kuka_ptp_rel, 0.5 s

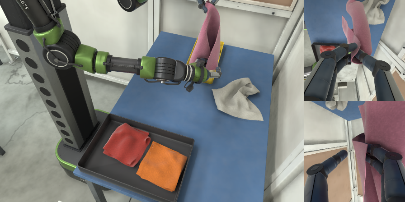R joints -17 8 78 41 -14 -146, 633 73 259, 35 87 -34, -93 37 -1, 26, tips 0 -22 145, 12 21 147, -12 21 147. L joints -15 22 125 -9 -99 -165, 567 102 482, 14 -9 -99, 99 6 14, 0, tips 0 5 146, 12 -2 147, -12 -3 147. Torso joints 823. Base. Camera 687 -691 892, -25 61 -75, 93 38 0

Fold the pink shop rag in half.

R: GRIP(26.7)
